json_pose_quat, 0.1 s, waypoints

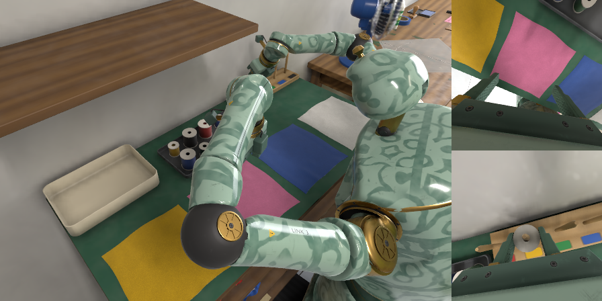R 692 -330 880, 51 -18 -84, -31 -95 1, 47. L 453 165 949, 0 0 -100, 0 -100 0, 110. Base. Camera 229 608 1480, 38 -61 -69, -85 -53 0
{"right": {"position": [0.692, -0.330, 0.880], "rotation": [0.049, 0.947, -0.149, 0.279], "gripper": 0.047}, "left": {"position": [0.453, 0.165, 0.949], "rotation": [0.000, 1.000, 0.000, 0.000], "gripper": 0.110}, "base": [0.000, 0.000, 0.000]}

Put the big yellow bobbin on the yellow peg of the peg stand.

{"right": {"position": [0.692, -0.330, 0.877], "rotation": [0.048, 0.947, -0.148, 0.281], "gripper": 0.043}, "left": {"position": [0.453, 0.165, 0.950]}}
